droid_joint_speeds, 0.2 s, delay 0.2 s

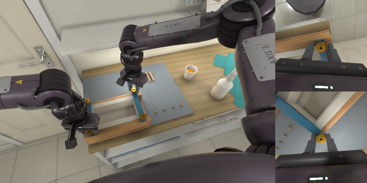R joints 103 24 -117 89 -68 12 -161, 515 -113 122, 0 0 -100, 69 72 0, 27. L joints 102 35 -113 124 -71 -1 161, 361 114 122, 0 0 -100, 28 96 0, 38. Torso joints 815. Base. Head -16 54. Camera 127 -20 656, 56 -16 -81, -28 -96 0

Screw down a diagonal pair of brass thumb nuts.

[0.00, 0.00, 0.00, 0.00, 0.00, 0.00, 0.00, 1.00, 0.00, 0.00, 0.00, 0.00, 0.00, 0.00, 0.00, 1.00, 0.000, 0.000, 0.000, 0.00, 0.00, 0.00]
